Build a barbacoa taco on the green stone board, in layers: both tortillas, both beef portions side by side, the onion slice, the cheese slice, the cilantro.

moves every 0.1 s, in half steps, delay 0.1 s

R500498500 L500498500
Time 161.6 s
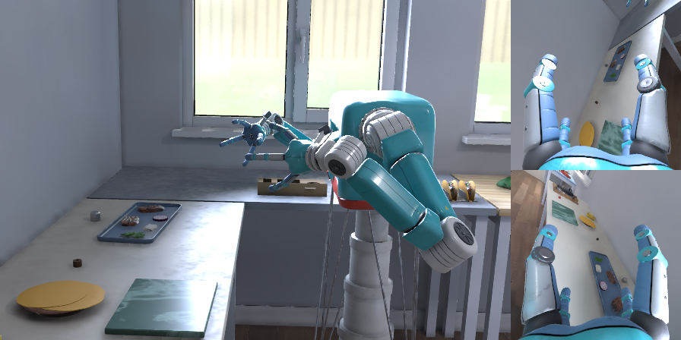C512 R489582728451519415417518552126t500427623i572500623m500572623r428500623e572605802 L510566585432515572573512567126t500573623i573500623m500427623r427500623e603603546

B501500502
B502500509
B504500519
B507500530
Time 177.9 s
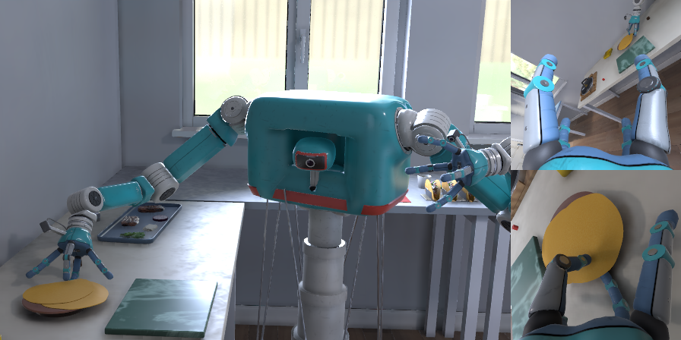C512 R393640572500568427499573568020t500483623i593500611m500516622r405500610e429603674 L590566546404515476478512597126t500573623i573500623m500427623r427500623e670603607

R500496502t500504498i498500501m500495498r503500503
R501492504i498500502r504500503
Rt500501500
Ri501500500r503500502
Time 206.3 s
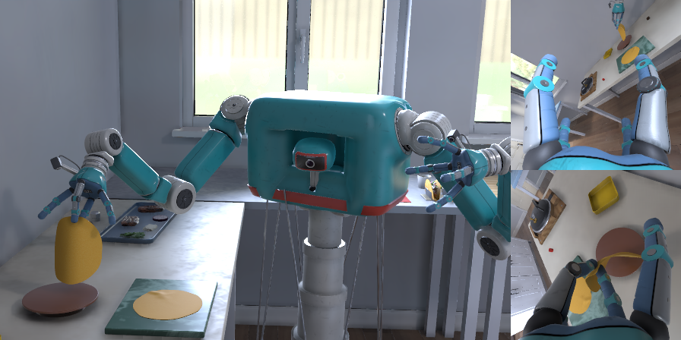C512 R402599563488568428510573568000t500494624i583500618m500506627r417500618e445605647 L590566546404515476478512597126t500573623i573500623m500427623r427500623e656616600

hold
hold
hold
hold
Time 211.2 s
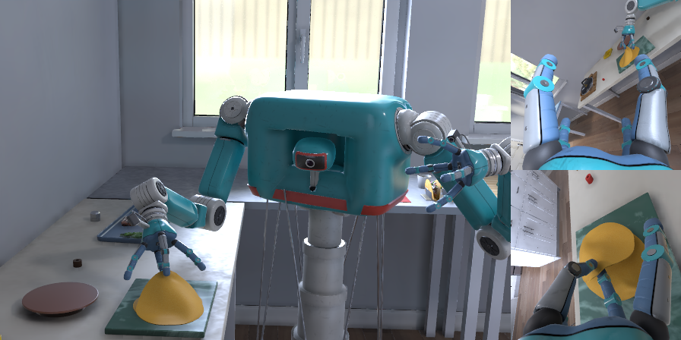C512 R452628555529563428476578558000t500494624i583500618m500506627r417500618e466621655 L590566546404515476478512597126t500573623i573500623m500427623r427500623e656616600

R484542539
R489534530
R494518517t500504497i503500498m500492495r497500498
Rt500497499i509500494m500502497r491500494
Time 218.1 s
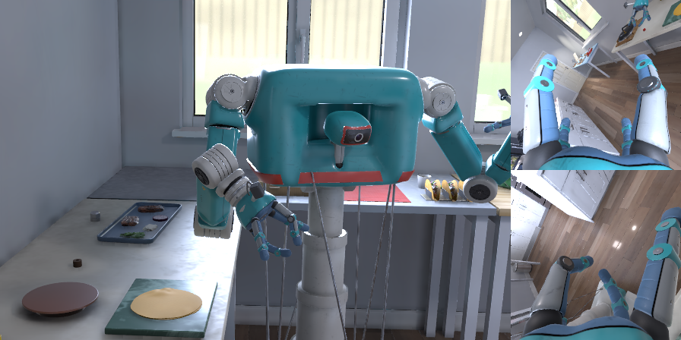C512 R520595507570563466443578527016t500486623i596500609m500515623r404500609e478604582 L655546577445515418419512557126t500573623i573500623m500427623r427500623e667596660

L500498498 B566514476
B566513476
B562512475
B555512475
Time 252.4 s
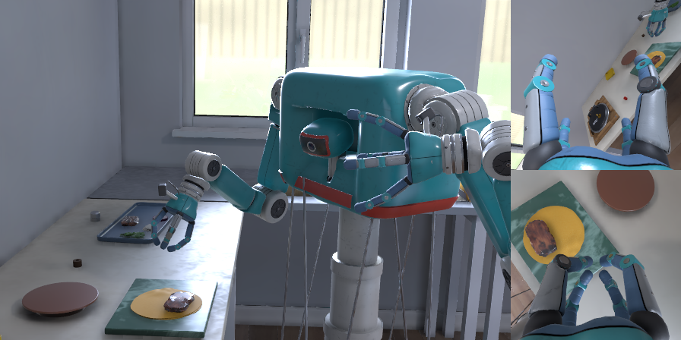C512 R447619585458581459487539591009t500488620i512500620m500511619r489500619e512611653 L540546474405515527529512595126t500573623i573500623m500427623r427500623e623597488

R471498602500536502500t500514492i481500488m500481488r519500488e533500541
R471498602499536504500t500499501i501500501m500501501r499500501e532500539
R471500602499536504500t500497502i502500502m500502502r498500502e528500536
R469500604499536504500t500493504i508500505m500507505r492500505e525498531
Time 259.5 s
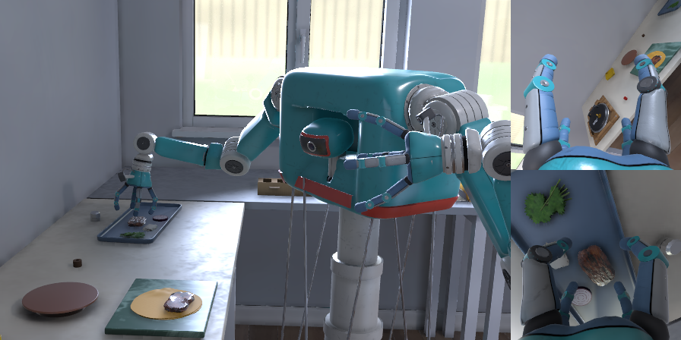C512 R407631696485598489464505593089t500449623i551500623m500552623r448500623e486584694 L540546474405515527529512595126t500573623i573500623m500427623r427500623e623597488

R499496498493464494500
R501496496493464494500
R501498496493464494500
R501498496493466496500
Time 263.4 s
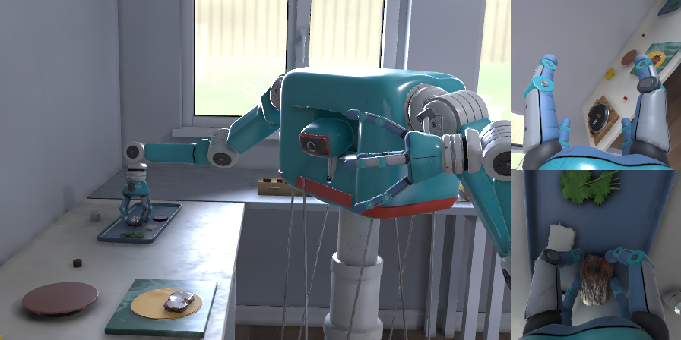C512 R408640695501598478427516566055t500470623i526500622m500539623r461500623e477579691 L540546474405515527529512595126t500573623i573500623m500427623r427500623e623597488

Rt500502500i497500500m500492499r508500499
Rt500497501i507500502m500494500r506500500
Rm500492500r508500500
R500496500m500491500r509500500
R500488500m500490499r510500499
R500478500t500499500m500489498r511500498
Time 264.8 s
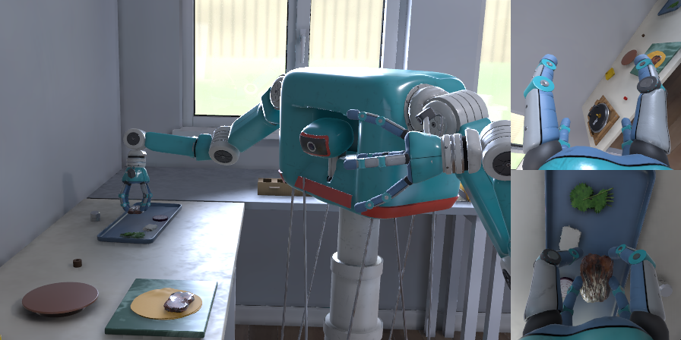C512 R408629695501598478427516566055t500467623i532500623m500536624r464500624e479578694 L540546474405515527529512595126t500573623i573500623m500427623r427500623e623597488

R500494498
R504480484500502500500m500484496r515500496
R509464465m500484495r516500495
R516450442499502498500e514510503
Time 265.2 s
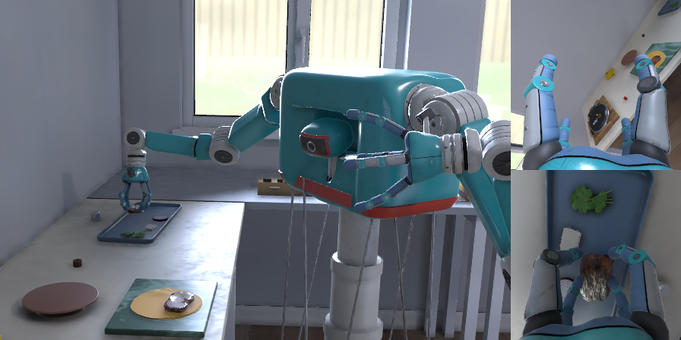C512 R408627693501598478427516567054t500467623i532500623m500535624r465500624e480579694 L540546474405515527529512595126t500573623i573500623m500427623r427500623e623597488

R521444423499504496500m500484495r516500495e513504507
R523452407499506496500e509496513
R525466399m500484495r516500495e504490515
R527482396499504498500e501486513
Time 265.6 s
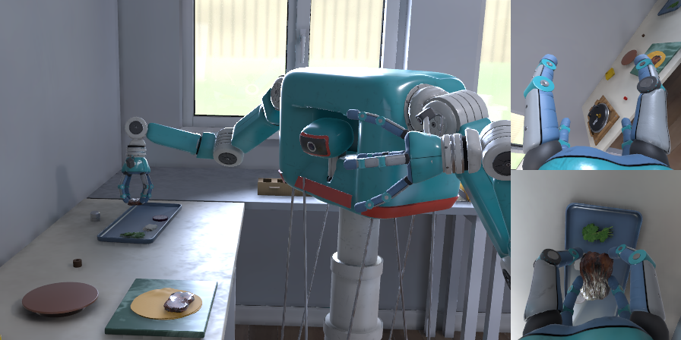C512 R413617675502597478429517569053t500467623i532500623m500534623r466500623e482578697 L540546474405515527529512595126t500573623i573500623m500427623r427500623e623597488

R528492394499504496500e494492501
R526496393499504496500m500484495r516500496e488506483
R524498393499504498500e483506477
R526498393499506498500r516500496e480510471
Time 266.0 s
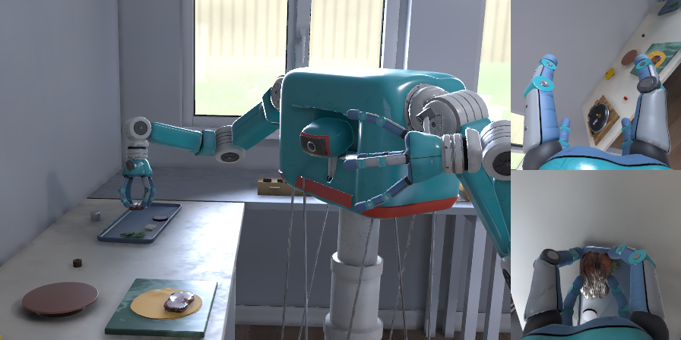C512 R418616652504597478432519570053t500467623i532500623m500534623r467500623e479578695 L540546474405515527529512595126t500573623i573500623m500427623r427500623e623596488

R528496394499506498500m500483495r516500496
R528496392499504496500
R526496393499504496500e470506456
R526498393499504498500e468502453
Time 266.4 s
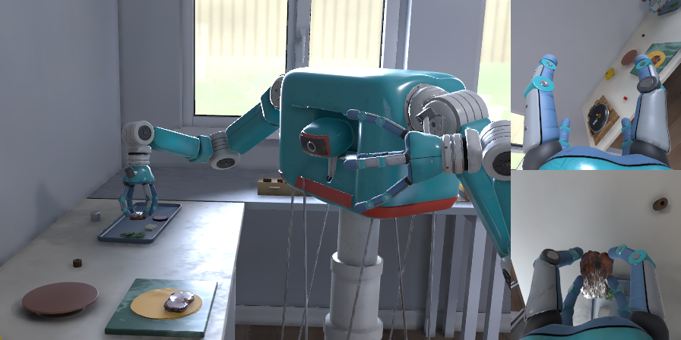C512 R424616629506597477435521573052t500467623i532500623m500533623r467500623e474581685 L540546474405515527529512595126t500573623i573500623m500427623r427500623e623597488

R526498395499504498500
R528498394499504498500
R528496394499504496500
R526496393499504496500
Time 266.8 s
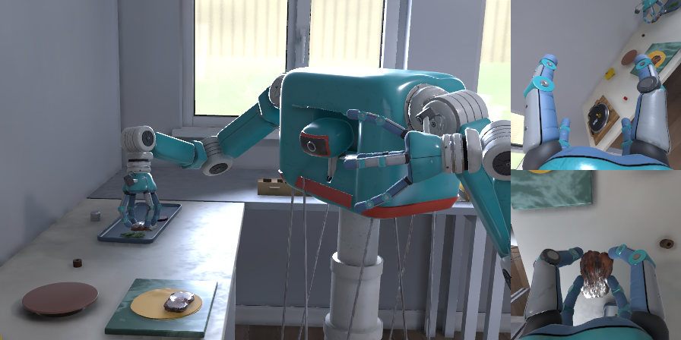C512 R430616606507597477437522575052t500467623i532500623m500533623r467500623e469584671 L540546474405515527529512595126t500573623i573500623m500427623r427500623e623597488

R526498393499504498500
R528498394500504498500
R528496394500504498500
R528496394499504498500
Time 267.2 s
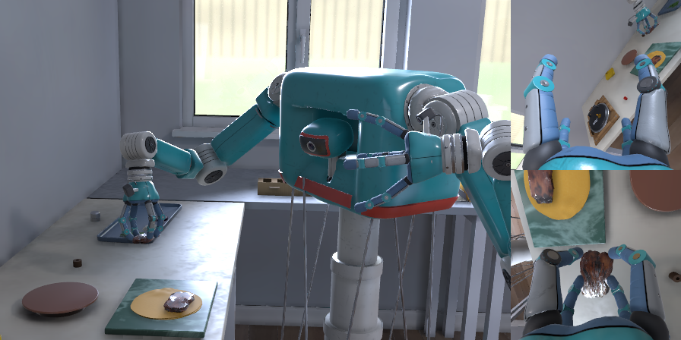C512 R436616583508597477440524577052t500467623i532500623m500533623r468500623e466586652 L540546474405515527529512595126t500573623i573500623m500427623r427500623e623597488

R528498394499504498500
R526502393499504496500
R526508395499504496500
R525526405499504498500
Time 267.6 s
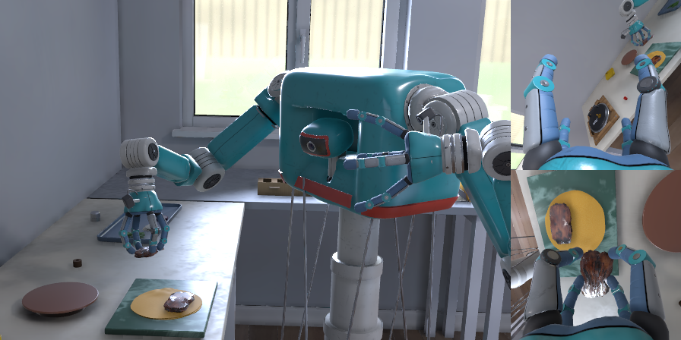C512 R441616559510597476443526578052t500467623i532500623m500533623r468500623e466584632 L540546474405515527529512595126t500573623i573500623m500427623r427500623e623597488

R522542417499506498500r514500495
R517544440
R511534462
R506520483r513500496
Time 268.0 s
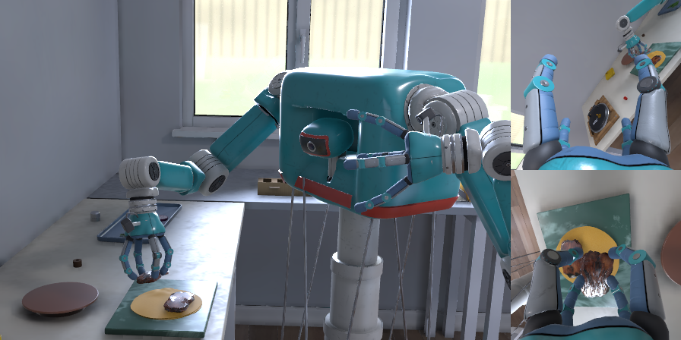C512 R445625543511596476446527580052t500467623i532500623m500533623r469500623e470584621 L540546474405515527529512595126t500573623i573500623m500427623r427500623e623597488

hold
hold
Rr512500496
R500500502
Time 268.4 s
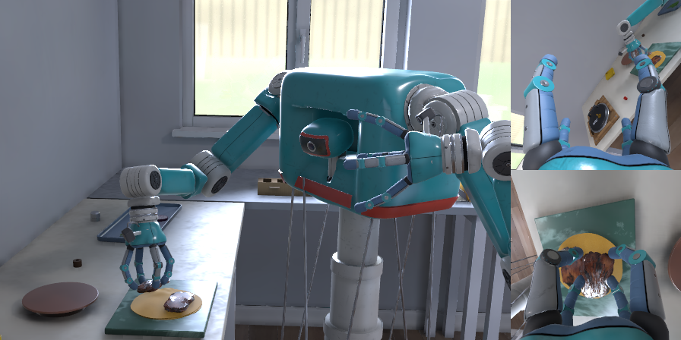C512 R446627542511596475446527580052t500467623i532500623m500532623r469500623e470584620 L540546474405515527529512595126t500573623i573500623m500427623r427500623e623597488

R500514502r512500497
R500530500r512500497
R502534500
R502530500t500496500i504500500m500489496r508500497
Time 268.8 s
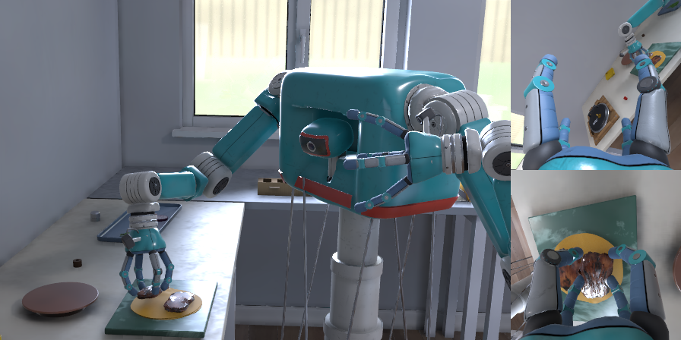C512 R446632542511596475446527580051t500467623i532500623m500532623r468500623e471585620 L540546474405515527529512595126t500573623i573500623m500427623r427500623e623597488

R500516498t500490500i510500500m500496498r501500498
R499502496t500497500i504500500m500492497r506500498
R499496494t500491500i510500500m500502499r498500499
R501496494t500493500i508500500m500505499r496500499
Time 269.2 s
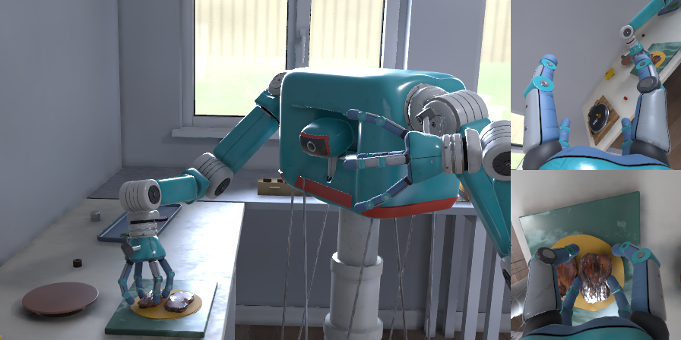C512 R446635541511596475446527580059t500461623i539500623m500533622r463500623e472585619 L540546474405515527529512595126t500573623i573500623m500427623r427500623e623597488

Rm500507500r495500499
R500496500m500507500r495500500
Rm500508501r494500501
Rm500507501
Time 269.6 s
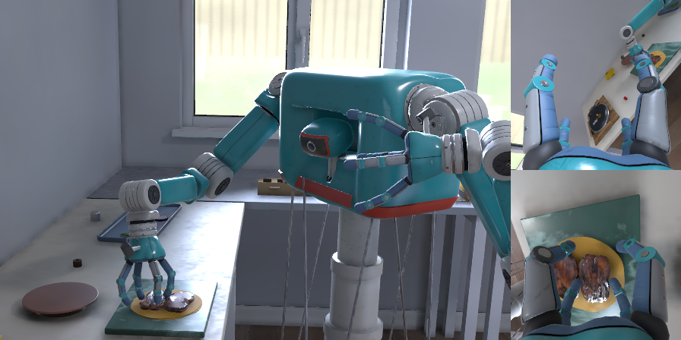C512 R446634541511596475446527580074t500454623i546500623m500541622r457500623e472585619 L540546474405515527529512595126t500573623i573500623m500427623r427500623e623597488

R500494502
R501474504r498500500e488492507
R500448510
R497430530
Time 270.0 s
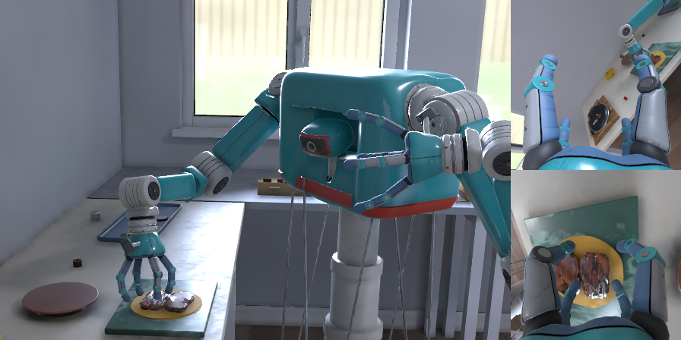C512 R445629542511596475446527580078t500454623i546500623m500546623r454500623e470584620 L540546474405515527529512595126t500573623i573500623m500427623r427500623e623596488

R494426550
R495438552
R497456538
R497476520
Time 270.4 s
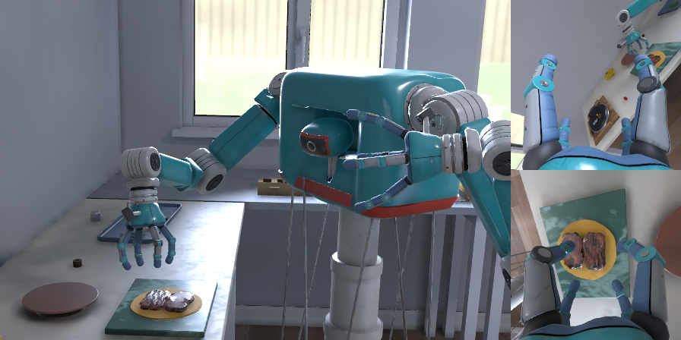C512 R444617551511596475446527580078t500454623i546500623m500546623r454500623e467584628 L540546474405515527529512595126t500573623i573500623m500427623r427500623e623596488

R501490506
hold
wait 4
R500498498
hold
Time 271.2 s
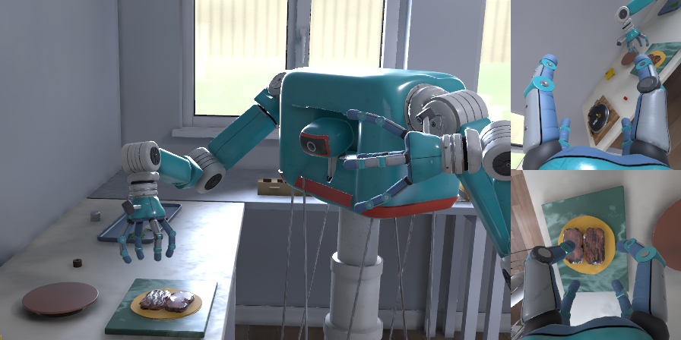C512 R444616552511596475446527580078t500454623i546500623m500546623r454500623e466584629 L540546474405515527529512595126t500573623i573500623m500427623r427500623e623596488

hold
hold
R500498525500506502500t500508500i492500500m500492500r509500500
R499498553497514505500t500512500i488500500m500488500r512500500
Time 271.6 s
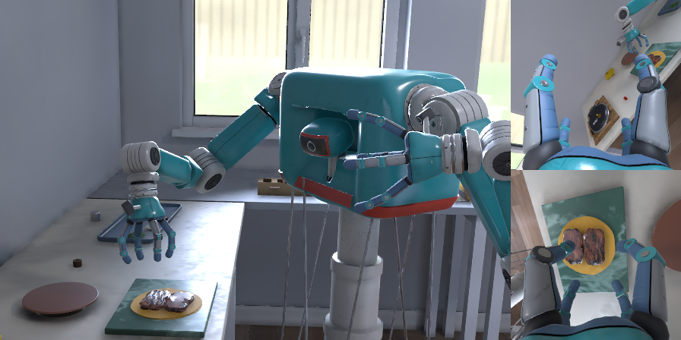C512 R444616553510596475447527581076t500455623i545500623m500545623r455500623e467584630 L540546474405515527529512595126t500573623i573500623m500427623r427500623e623596488

R497500582496520507500t500512500i488500500m500488500r512500500
R494500599496524509500t500512500i488500500m500488500r512500500
R494502608495526511500t500512500i488500500m500488500r512500500
R496502610493526511500t500513500i487500500m500488500r512500500
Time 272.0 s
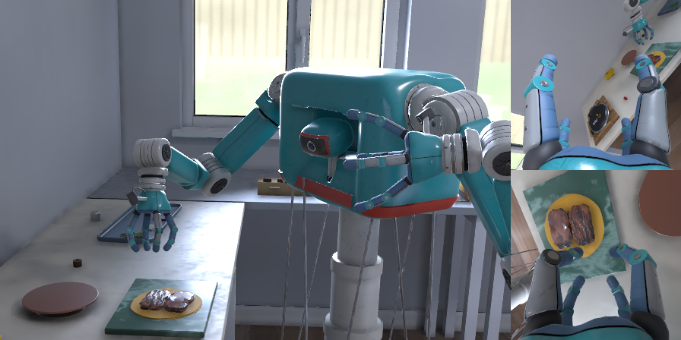C512 R443616573499596471460527588046t500471623i531500623m500530623r470500623e472592650 L540546474405515527529512595126t500573623i573500623m500427623r427500623e623596488

R495500612493526511500t500513500i487500500m500487500r512500500e540518608
R493500612495526511500i487500500m500488500r512500500e544510605
R494502610495526511500t500506500i494500500m500494500r505500500e552506599
R496502608495526511500t500503500i495500500m500494500r506500500e561504595
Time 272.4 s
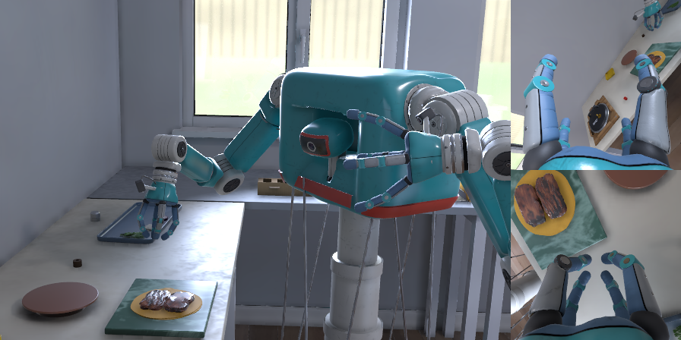C512 R441617597485593468475528593020t500484623i517500624m500518624r482500623e482595672 L540546474405515527529512595126t500573623i573500623m500427623r427500623e623596488

R496502610495526511500t500504499i495500498m500495498r505500498e566500592
R494502610493526511500t500507497i489500495m500490495r510500496e571494587
R494502610493526511500t500501500i499500500m500499500r501500500
R496502610495528511500t500498501i502500501r499500501
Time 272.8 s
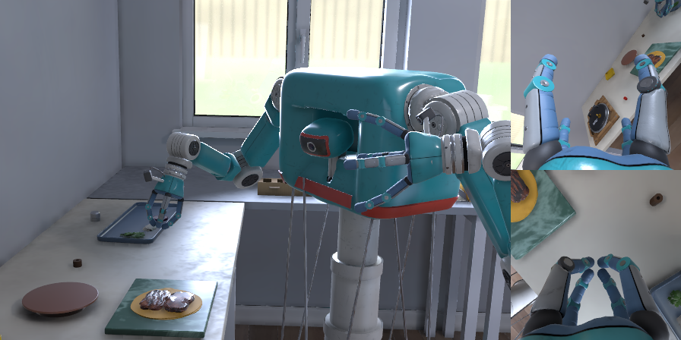C512 R440617620471590467491532594008t500489622i510500621m500511621r489500621e497594691 L540546474405515527529512595126t500573623i573500623m500427623r427500623e623597488

R496502610495528511500
R494502610495526511500
R494502610495526511500m500501500
R494502608495526511500e584480537
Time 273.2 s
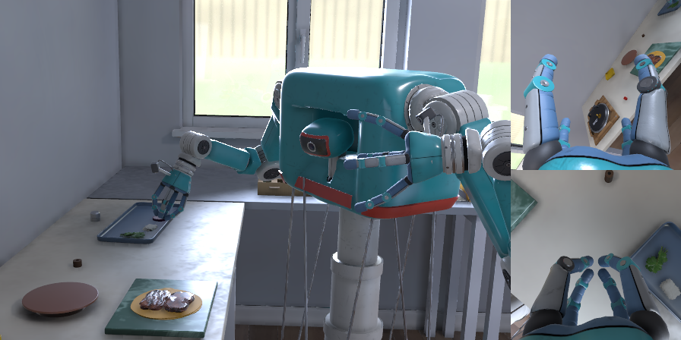C512 R438618644458586471507535593014t500486623i514500623m500514623r486500623e515590703 L540546474405515527529512595126t500573623i573500623m500427623r427500623e623597488

R496502608493526511500e579480530
R496504610493526511500e573484520
R494506610495528511500e567488510
R495510606495528511500
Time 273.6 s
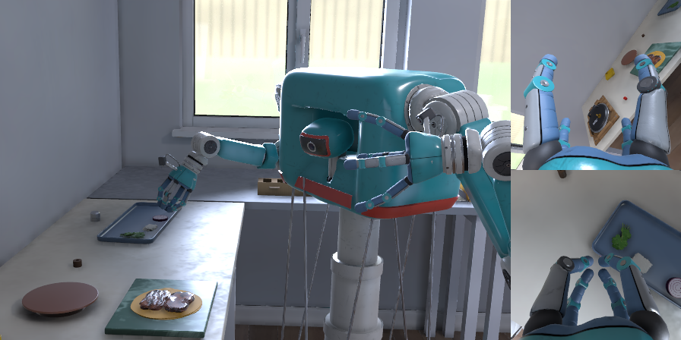C512 R436619668446581477523541589015t500486623i514500623m500514623r486500623e531587708 L540546474405515527529512595126t500573623i573500623m500427623r427500623e623596488

R495526598495526511500
R496542585495526511500
R497546563496522509500
R499538539497514505500
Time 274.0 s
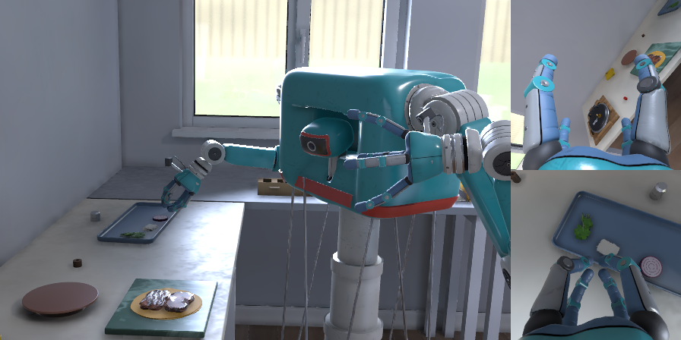C512 R435627686436575484535546581015t500486623i514500623m500514623r486500623e541588705 L540546474405515527529512595126t500573623i573500623m500427623r427500623e623596488

R500520518499508504500
hold
R500498500500500500500
R500498498
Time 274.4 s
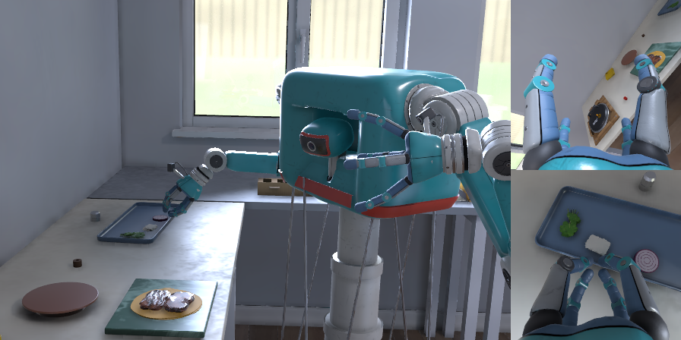C512 R435630689435574486537547580015t500486623i514500623m500514623r486500623e542590703 L540546474405515527529512595126t500573623i573500623m500427623r427500623e623596488

hold
R496500499
R478506497
R454516493
R436524491e436518493
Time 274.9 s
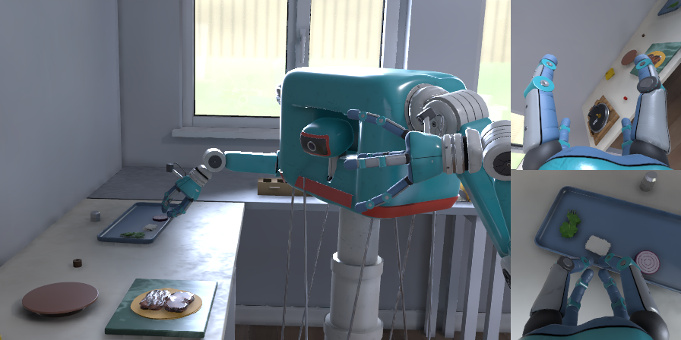C512 R432631688435574486537548580015t500486623i514500623m500514623r486500623e537591702 L541546474405515527529512595126t500573623i573500623m500427623r427500623e623596488

R433528490e433516490
R452526493
R475522494
R480514489
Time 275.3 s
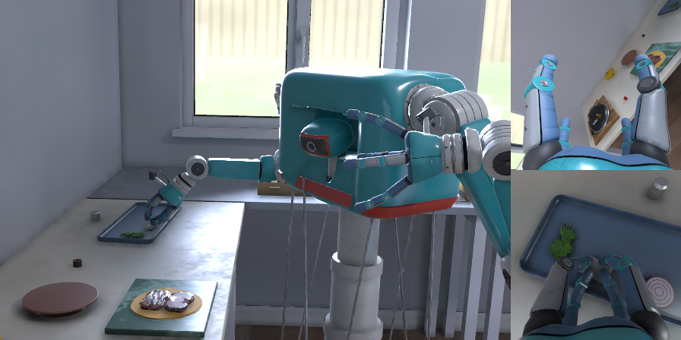C512 R420637686435574486537547580015t500486623i514500623m500514623r486500623e527594700 L540546474405515527529512595126t500573623i573500623m500427623r427500623e623596488

R476504482
R473500477
R474500479
R484498488
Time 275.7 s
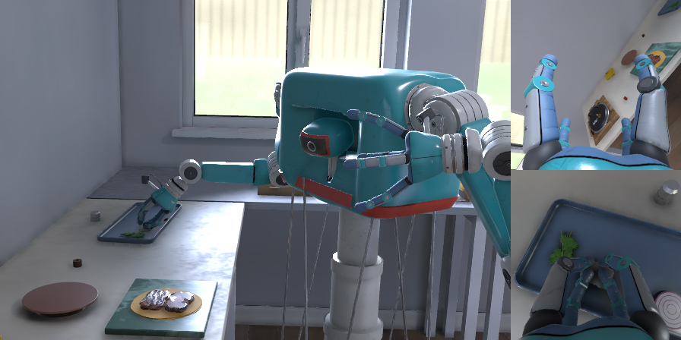C512 R415638682435574486537547580015t500486623i514500623m500514623r486500623e521596697 L540546474405515527529512595126t500573623i573500623m500427623r427500623e623596488

R495498495r499500501
hold
hold
R500482502
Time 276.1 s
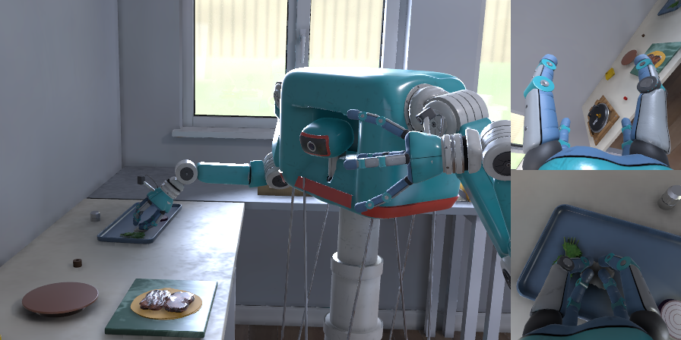C512 R414638681435574486537547580015t500486623i514500623m500514623r486500623e520597697 L540546474405515527529512595126t500573623i573500623m500427623r427500623e623597488

R501462504
R506444518
R511434531e509470537
R513432538
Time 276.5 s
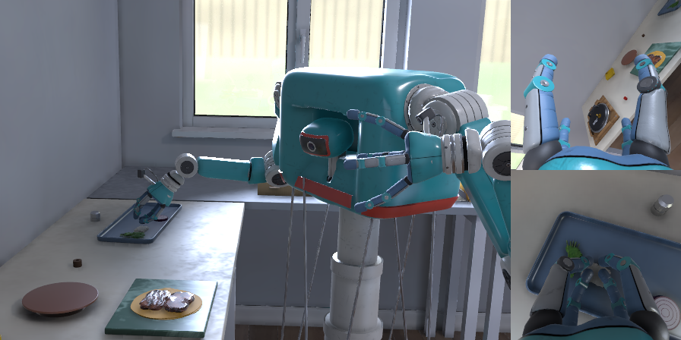C512 R414630684435574486537547580015t500486623i514500623m500514623r486500624e521593701 L540546474405515527529512595126t500573623i573500623m500427623r427500623e623597488

R513436538
R511450531
R507464522
R503482513
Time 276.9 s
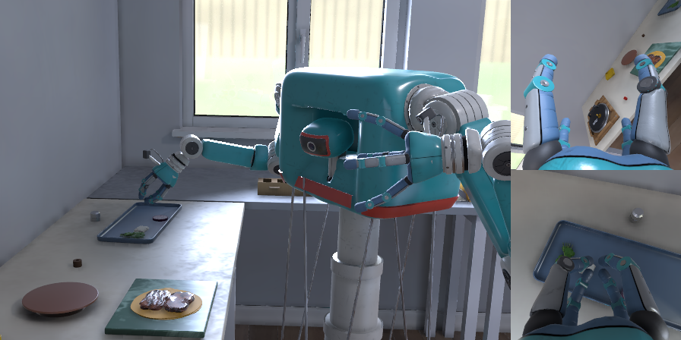C512 R417618691435574486537547580015t500486623i514500623m500514623r486500624e523587707 L540546474405515527529512595126t500573623i573500623m500427623r427500623e623597488

hold
hold
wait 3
Rt500492503i512500504m500509503r489500503
Rt500473506i539500505m500527506r462500505
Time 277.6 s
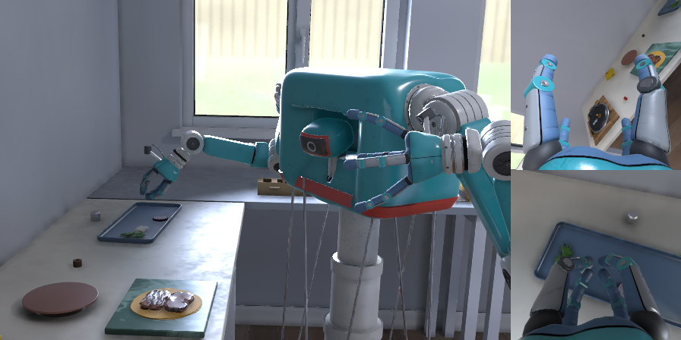C512 R417617692435574486537547580018t500484624i516500624m500515624r484500624e523587707 L540546474405515527529512595126t500573623i573500623m500427623r427500623e623597488

Rt500455503i567500495m500546503r434500494
Rt500455498i566500485m500549497r434500485
Rt500467494m500536494
Rt500481495i521500487r479500489
